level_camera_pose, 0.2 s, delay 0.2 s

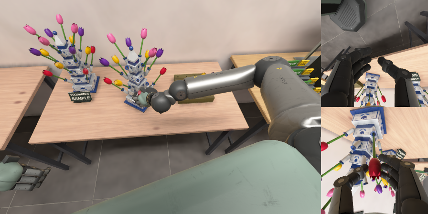R -96 556 462, -43 61 67, -67 28 -68, 27, tips 0 -22 145, 23 18 146, 0 22 147, -23 17 146. L -439 557 89, 20 96 18, -89 11 45, 14, tips 0 16 145, 23 -15 146, 0 -15 147, -23 -15 147. Base. Head -19 55. Camera 832, 0 82 57, 100 0 0
R476639365457561567433528432027t500500500i500500500m500500500r500500500 L390639272520596518411511545014t500500500i500500500m500500500r500500500 B500500500 E500500

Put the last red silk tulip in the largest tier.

R476641366457561567433528432012t500504499m500494499 L390639272520596518411510545014m500499500
